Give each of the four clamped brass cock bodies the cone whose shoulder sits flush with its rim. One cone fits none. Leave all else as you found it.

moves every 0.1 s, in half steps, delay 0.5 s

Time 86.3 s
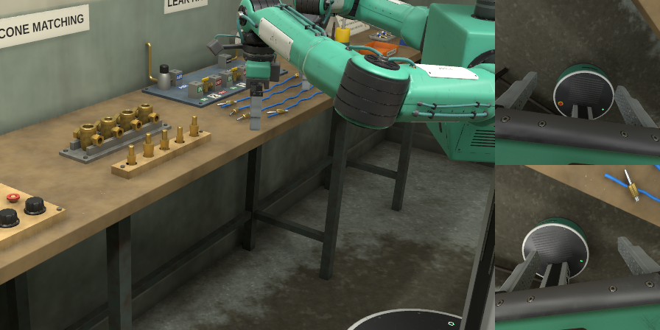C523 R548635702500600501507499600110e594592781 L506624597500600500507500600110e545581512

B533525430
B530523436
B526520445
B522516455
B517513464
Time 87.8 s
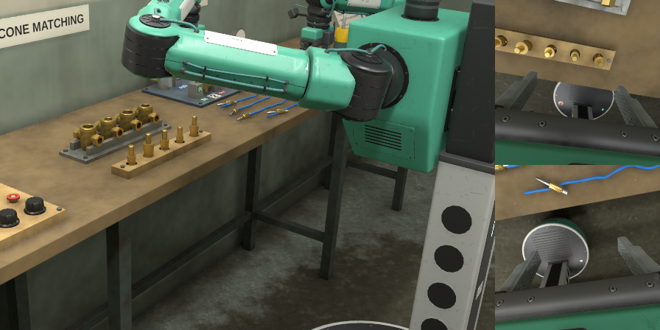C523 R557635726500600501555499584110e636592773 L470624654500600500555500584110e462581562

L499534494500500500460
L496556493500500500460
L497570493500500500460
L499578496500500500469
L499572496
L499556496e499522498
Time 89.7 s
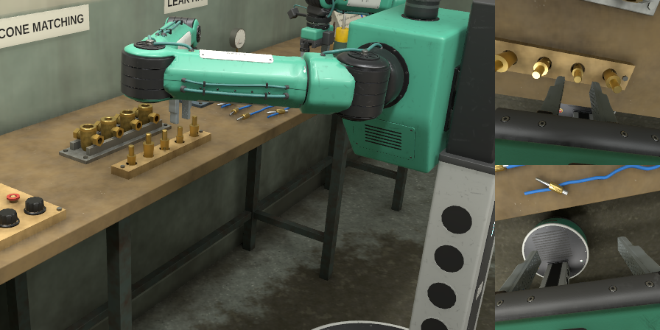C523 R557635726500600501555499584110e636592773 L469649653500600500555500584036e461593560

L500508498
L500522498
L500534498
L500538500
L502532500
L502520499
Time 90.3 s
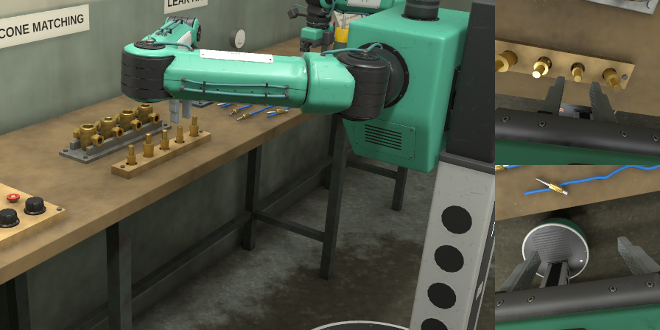C523 R557635726500600501555499584110e636592773 L469650653500600500555500583036e462593560

L500510498
L500502498
hold
L502498499500498500464
hold
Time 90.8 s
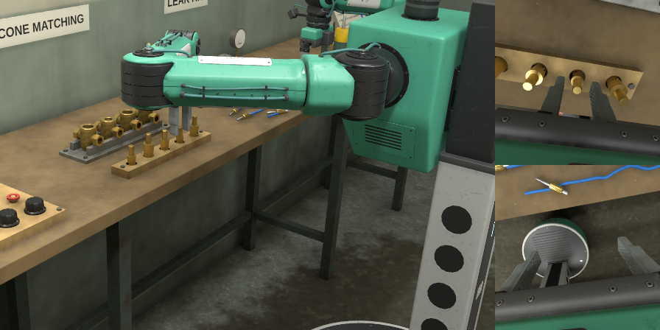C523 R557635726500600501555499584110e636592773 L469658653500600500555500583036e461597560

hold
L500498498
L500494498
L500478498
L499458498
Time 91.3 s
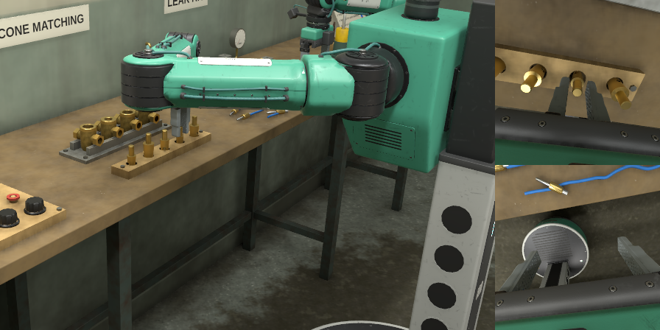C523 R557635726500600501555499584110e636592773 L469658653500600500554500584012e461598560

L492438498e500470498
L482428500e501462502
L452436501
L428454501
L412470500
L408480499
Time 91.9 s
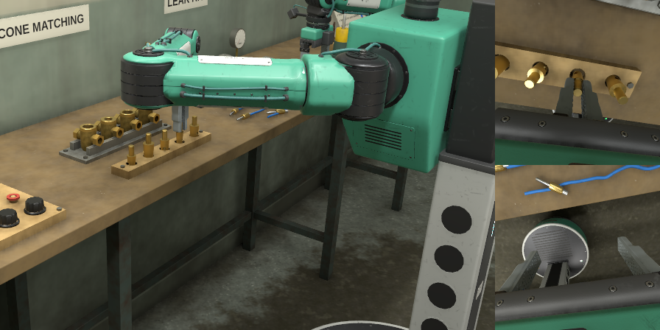C523 R557635726500600501555499584110e636592773 L468652653500600500555500584012e461594560

L407486501
L407490501e499498520
L411494502e500494527
L418496501
L434500501
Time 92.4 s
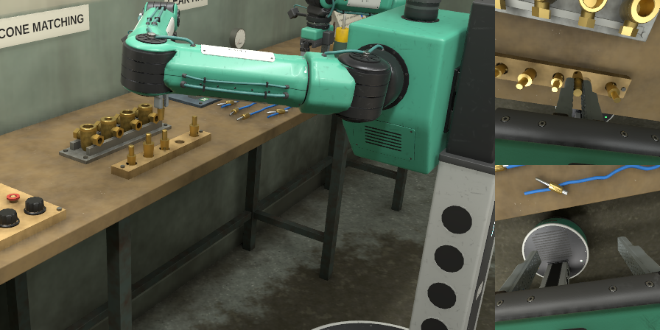C523 R557635726500600501555499584110e635592773 L452640653501600500555500584012e462590561

L455500500
L478500499
L494498499
hold
hold
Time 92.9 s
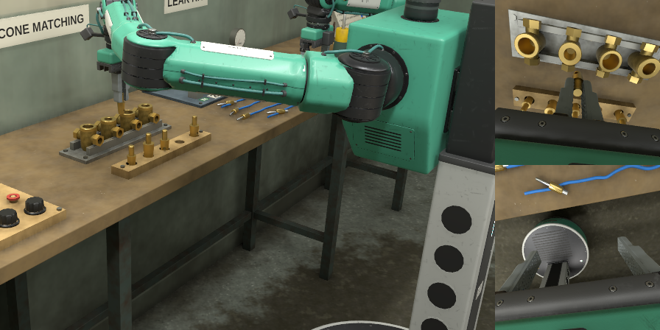C523 R557635726500600501555499584110e636592773 L427638654501600500555500584012e461589567

hold
L505508497
L507518497
L505528497
L500530498
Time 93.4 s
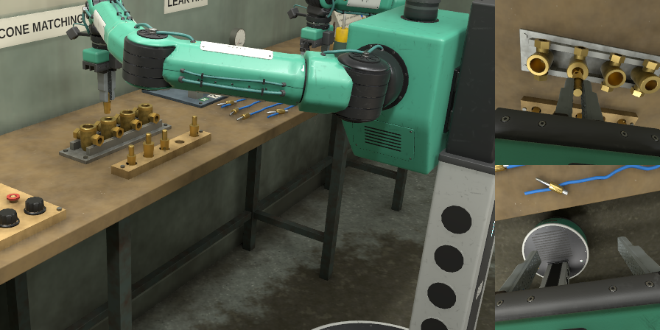C523 R557635726500600501555499584110e636592773 L424638654500600500555500584012e461589568

L500530498
L502528499
L502526499
L502526499
L502528499e499512504
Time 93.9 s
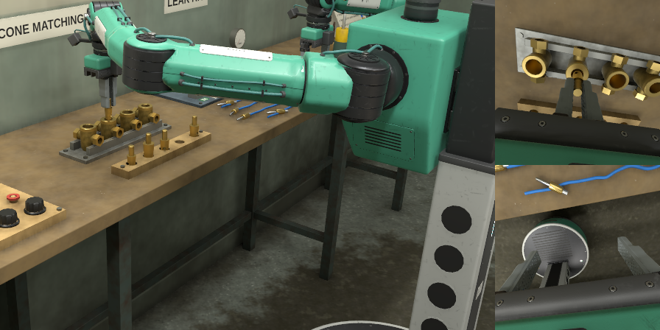C523 R557635726500600501555499584110e636592773 L424644653500600500555500584012e461592567

L503540497e500514502
L500548498e499518504
L501552496e499522504
L500550498
hold
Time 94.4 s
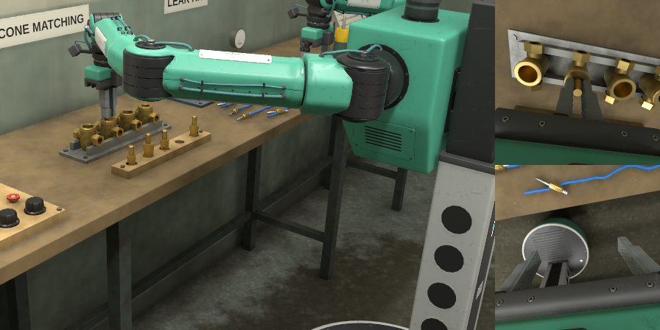C523 R557634726500600501555500584110e636592773 L425649653499600500554500584012e461595567

hold
L501526496
L501504496
L500498498
L502494499
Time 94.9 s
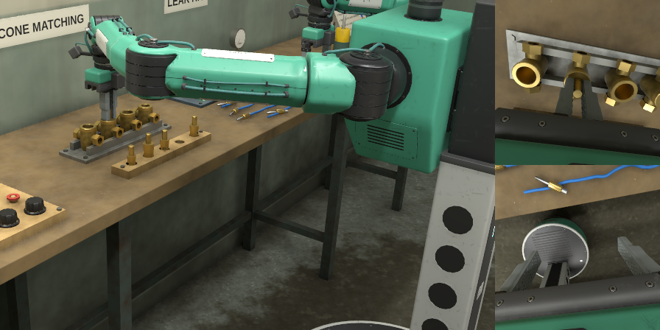C523 R558635726500600501555500584110e635592773 L425650653499600501554500584012e461595568

hold
hold
hold
L502496499502500500516
L502494499502500500525
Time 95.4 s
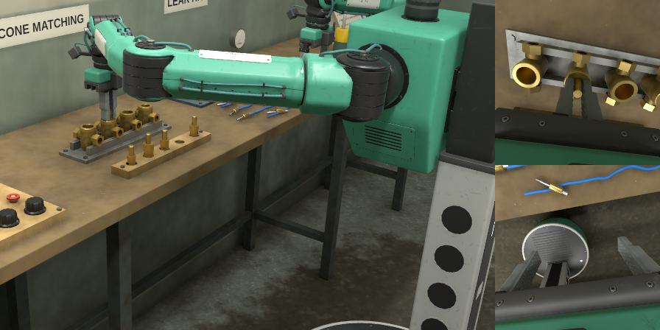C523 R557635726500600501555499584110e635592773 L425650653500600500555500584012e461595567

L508484494
L518474486
L541474466
L564480447e505488435
L575486434
L577490428
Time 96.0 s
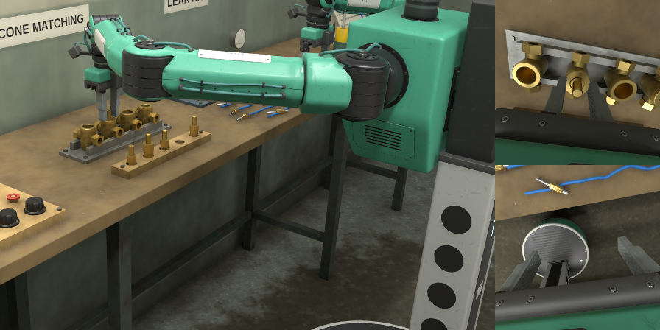C523 R557635726500600501555499584110e636592773 L425649653500600501555499584037e461594566

L573498427
L566502431
L552504444
L538504460
L522504478
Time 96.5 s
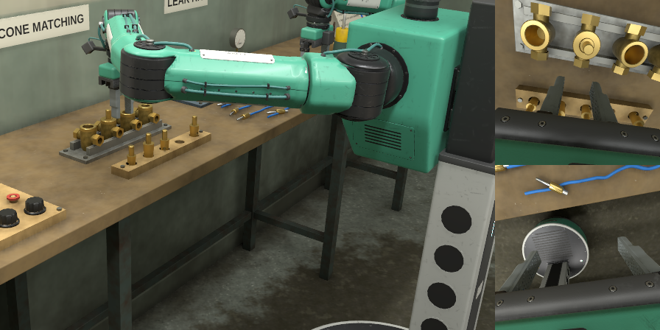C523 R557635726500600501555500584110e636592773 L438644642499600501555500584037e463592549

hold
hold
hold
L500512498e499496506
L500526498
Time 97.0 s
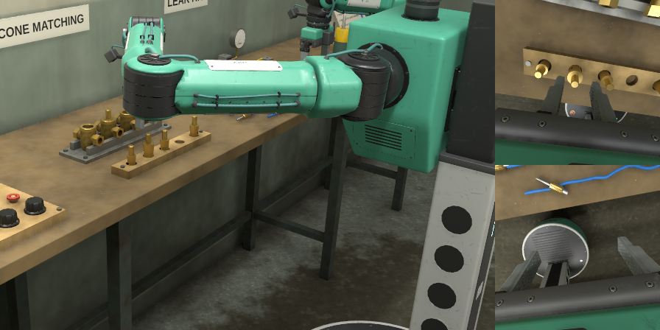C523 R557635726500600501555499584110e636592773 L452645628500600501555500584037e467593535

L500534498
L503534497500502500500
L503526497
L502516499
hold
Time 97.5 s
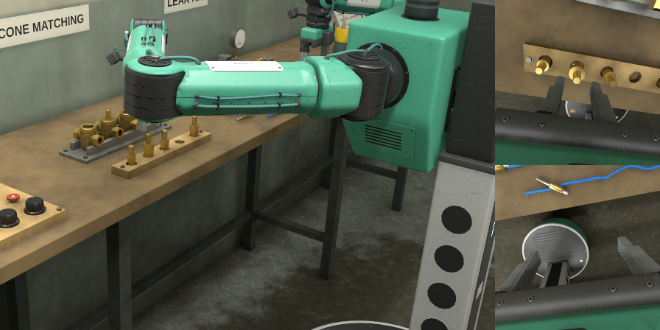C523 R557635726500600501555499584110e636592773 L452647628500600500555500584037e467593535

hold
L502498500500500500463
hold
hold
L500498498
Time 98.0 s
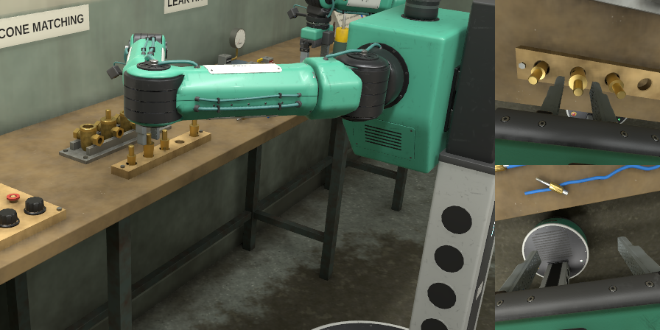C523 R557635726500600501555499584110e636592773 L452654628500600500555500583037e467596535

L500494498
L500478498
L500456500
L495434505
L488422516
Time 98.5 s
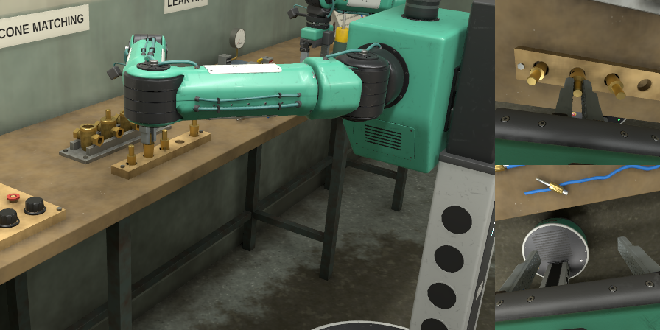C523 R557635726500600501555499584110e636592773 L452654628500600500555500583012e467596535

L475424537
L466436558e483466570
L462454573
L464470584
L467486589
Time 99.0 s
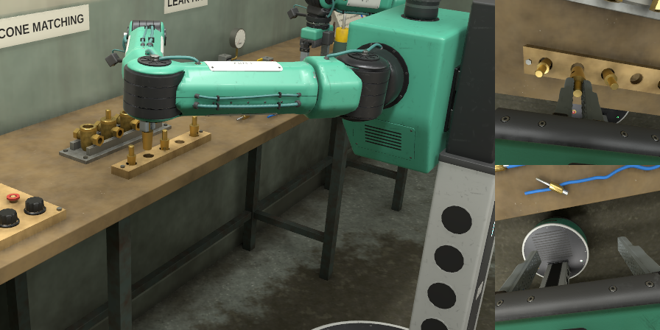C523 R557635726500600501555499584110e636592773 L450640630500600501555499583012e466592537

L469498589
L472506586
L475510580
L479510563
L486508544e504502552
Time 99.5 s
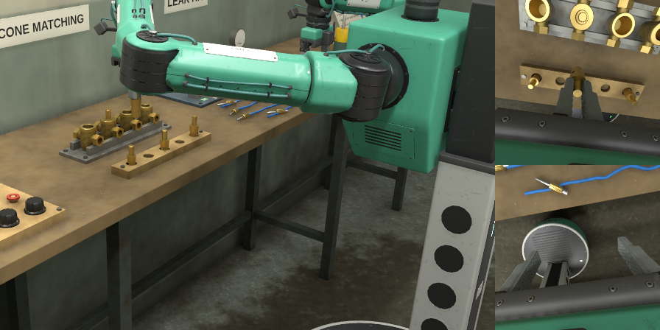C523 R557635726500600501555499584110e635592773 L441632648501600500555500583012e462586558

L493504521e503496530
hold
hold
L501496496
L500498498
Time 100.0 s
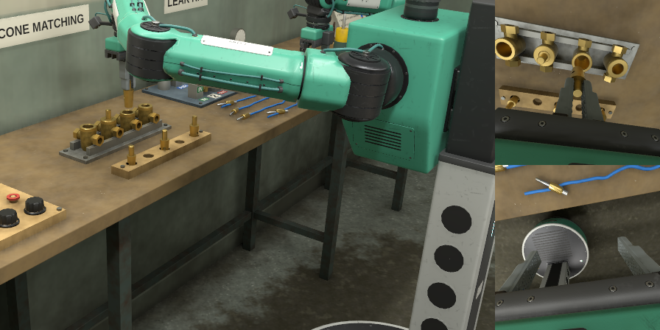C523 R557635726500600501555499584110e636592773 L434634668501600500555499583012e462587578

L500510498
L501524496
L501538496
L501544496
L503542497
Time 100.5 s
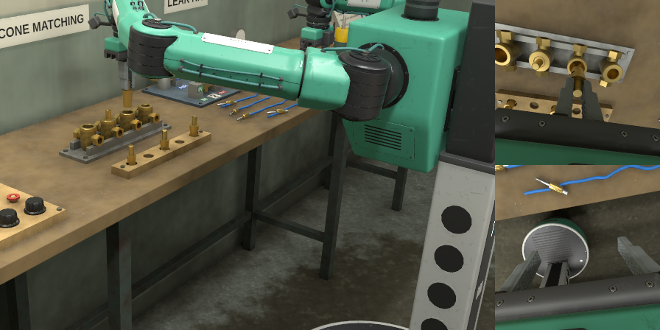C523 R557635726500600501555499584110e636592773 L434634668500600500555499583012e462587579

L502536499
L500532498
L500530498
L502532499
L503536497
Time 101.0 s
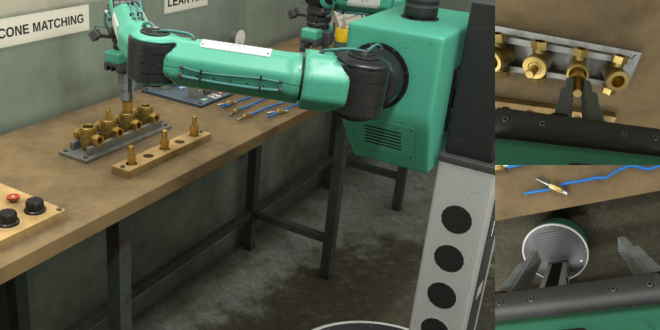C523 R557635726500600501555499584110e636592773 L434645668500600500555499583012e462592578

L501546496498500500500
L501552496e499516506
L501550496e501516504
L501548496
L501526496
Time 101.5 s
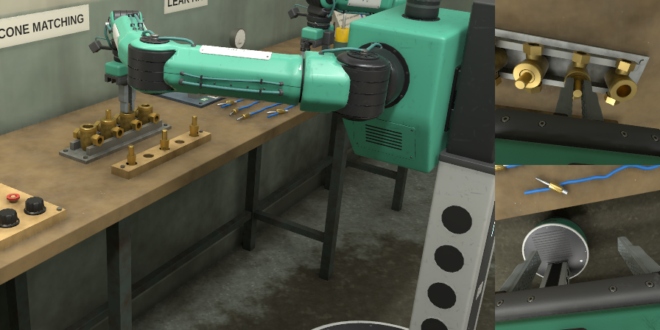C523 R557635726500600501555500584110e636592773 L434650668499600501555500583013e462595578

L501504496
L501496496
L503494497
hold
hold
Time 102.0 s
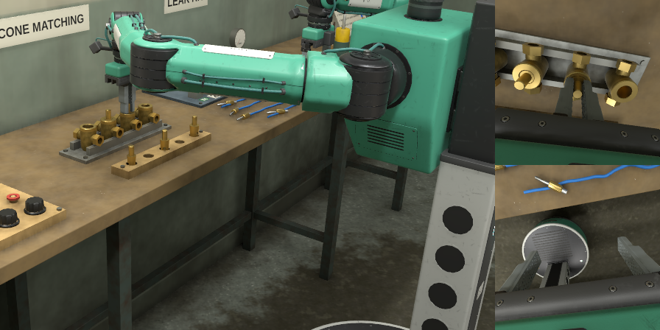C523 R557635726500600501555500584110e635592773 L434650668500600500555500583012e462595579

hold
hold
L503496497500500500515
L503494497500500500524
L505482495
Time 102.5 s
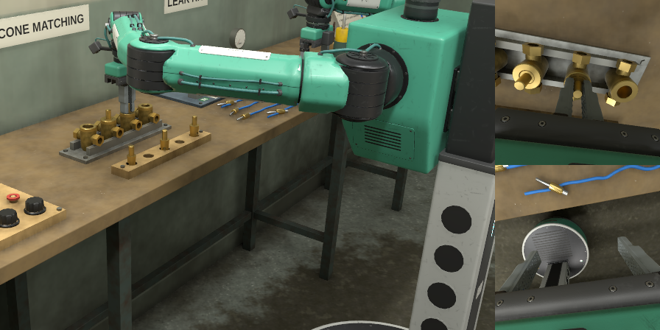C523 R557635726500600501555499584110e636592773 L434650668500600500555500583012e462594578

L514474493
L542476487
L570482482e498490473
L588488484e499488477
L593494491
L596500496
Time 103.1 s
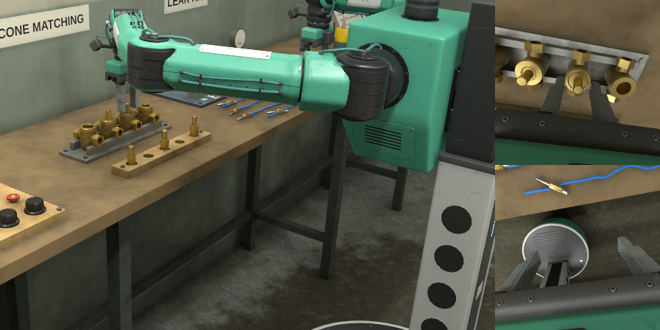C523 R557635726500600501555499584110e636592773 L435647667500600500555500583036e462593577

L595500500
L591504499
L584506499
L568504498
L548504497
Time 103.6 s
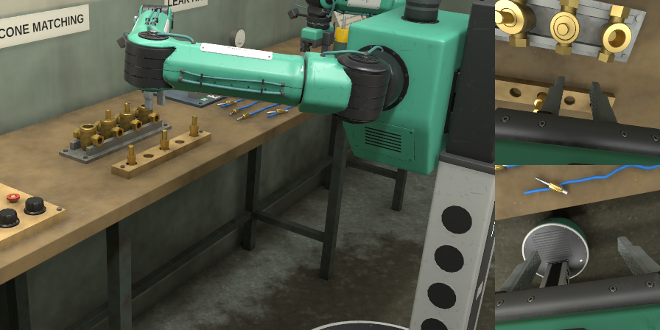C523 R557635726500600501555499584110e636593773 L457645665499600500555500583036e461591572

L525502498
hold
hold
hold
L502512499e500500502
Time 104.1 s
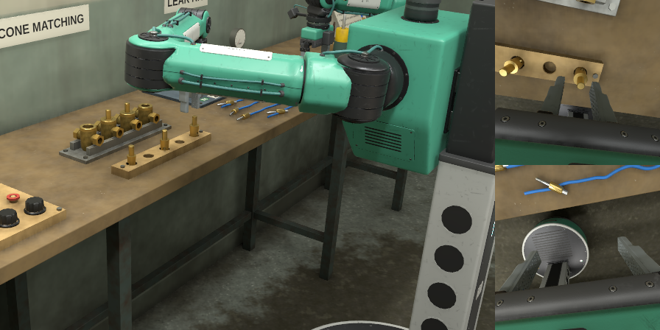C523 R557635726500600501555500584110e635593773 L476646665500600500555500583036e461592573

L502528499
L500536498
L500534498
L500524498
L500514498
L500506498
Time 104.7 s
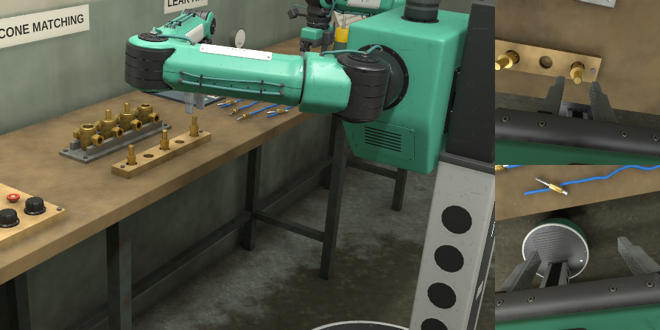C523 R557635726500600501555500584110e636592773 L477648666500600500555500583036e461592573

hold
hold
L500498498500498500464
hold
L502498499500500500500
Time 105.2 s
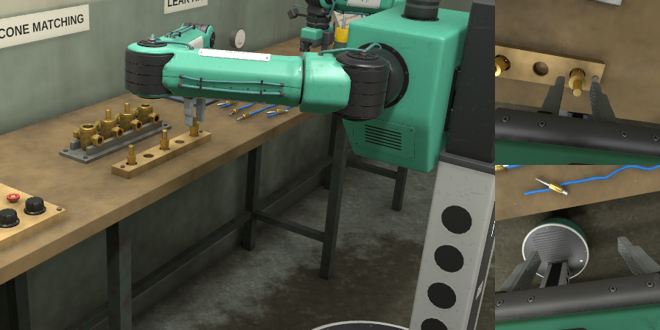C523 R557635726500600501555499584110e636592773 L477655666500600500555500583036e461596574

hold
L500494498
L500474498
L499450496
L488432491
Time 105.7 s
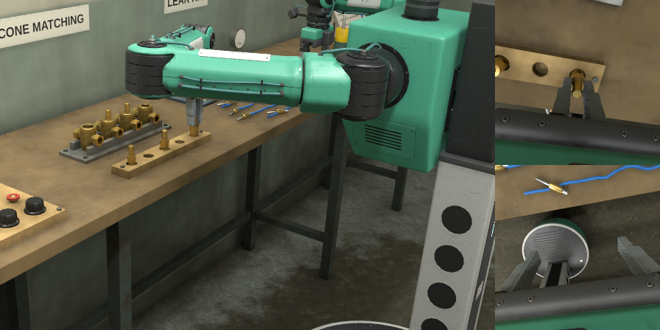C523 R557635726500600501555499584110e636592773 L477655666500600500555500584012e461596574

L469428484
L437444473e501476471
L411466460e501482461
L398480455
L396484453
